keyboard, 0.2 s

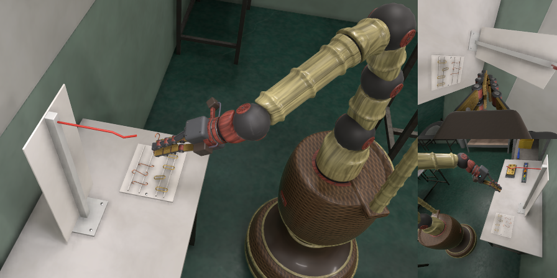R -77 813 652, -76 61 21, -65 -74 -19, 0. Base. Camera 1138, 5 76 64, 100 -6 0

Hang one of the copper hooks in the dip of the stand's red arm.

> d5 r18 s16 i6 q6 j1
